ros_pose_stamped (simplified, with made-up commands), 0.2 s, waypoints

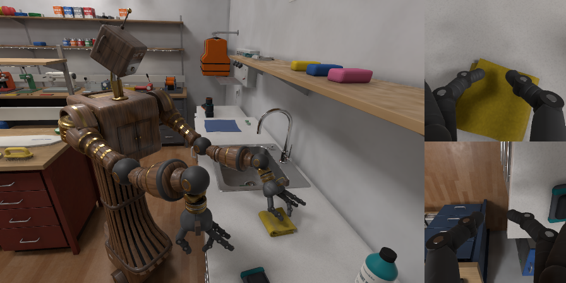R 763 -212 1045, 7 -7 -100, 67 74 0, 31, tips 0 -25 145, 23 101 131, 0 23 147, -23 101 131. L 897 167 979, 68 -26 -68, -35 -94 0, 28, tips 0 23 145, 23 -100 131, 0 -22 146, -23 -100 131. Camera 1066 -533 1609, -56 71 -43, 78 63 2
right_pose: {position: {x: 0.7631, y: -0.2116, z: 1.0445}, orientation: {x: 0.361, y: 0.931, z: -0.020, w: 0.045}}
right_gripper: {position: 0.0306}
right_thumb: {thumb_x: 0.0000, thumb_y: -0.0249, thumb_z: 0.1451}
right_index: {index_x: 0.0230, index_y: 0.1009, index_z: 0.1307}
right_middle: {middle_x: 0.0000, middle_y: 0.0234, middle_z: 0.1467}
right_ring: {ring_x: -0.0230, ring_y: 0.1008, ring_z: 0.1308}
left_pose: {position: {x: 0.8974, y: 0.1669, z: 0.9787}, orientation: {x: 0.903, y: -0.162, z: 0.392, w: 0.072}}
left_gripper: {position: 0.0276}
left_thumb: {thumb_x: 0.0000, thumb_y: 0.0235, thumb_z: 0.1446}
left_index: {index_x: 0.0230, index_y: -0.1002, index_z: 0.1314}
left_middle: {middle_x: 0.0000, middle_y: -0.0218, middle_z: 0.1461}
left_ring: {ring_x: -0.0230, ring_y: -0.1002, ring_z: 0.1314}

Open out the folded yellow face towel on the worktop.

right_pose: {position: {x: 0.7628, y: -0.2116, z: 1.0444}, orientation: {x: 0.361, y: 0.931, z: -0.020, w: 0.045}}
right_thumb: {thumb_x: 0.0000, thumb_y: -0.0248, thumb_z: 0.1451}
right_index: {index_x: 0.0230, index_y: 0.1021, index_z: 0.1289}
right_middle: {middle_x: 0.0000, middle_y: 0.0226, middle_z: 0.1459}
right_ring: {ring_x: -0.0230, ring_y: 0.1021, ring_z: 0.1289}
left_pose: {position: {x: 0.9056, y: 0.1628, z: 0.9640}, orientation: {x: 0.904, y: -0.149, z: 0.395, w: 0.064}}
left_gripper: {position: 0.0292}
left_thumb: {thumb_x: 0.0000, thumb_y: 0.0241, thumb_z: 0.1447}
left_index: {index_x: 0.0230, index_y: -0.1026, index_z: 0.1286}
left_middle: {middle_x: 0.0000, middle_y: -0.0229, middle_z: 0.1461}
left_ring: {ring_x: -0.0230, ring_y: -0.1026, ring_z: 0.1286}
